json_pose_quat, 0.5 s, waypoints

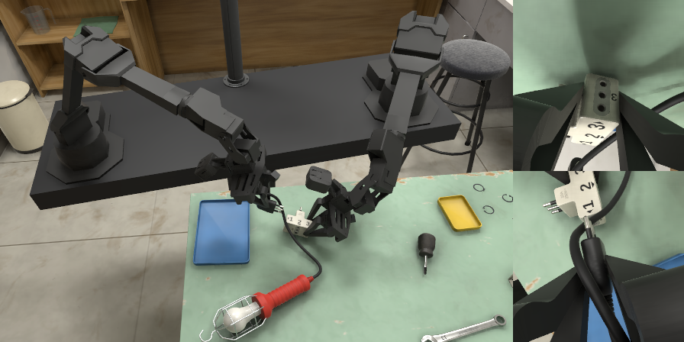R 399 -26 93, 14 26 -96, 92 -38 3, 13. L 439 63 22, -15 -65 -74, 93 -34 11, 24. Camera 933 -122 760, -68 10 -72, 19 98 -4
{"right": {"position": [0.399, -0.026, 0.093], "rotation": [0.071, -0.822, -0.550, -0.130], "gripper": 0.013}, "left": {"position": [0.439, 0.063, 0.022], "rotation": [0.248, 0.775, 0.520, -0.260], "gripper": 0.024}}

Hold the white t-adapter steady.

{"right": {"position": [0.391, -0.014, 0.096], "gripper": 0.003}, "left": {"rotation": [0.242, 0.778, 0.517, -0.263], "gripper": 0.021}}
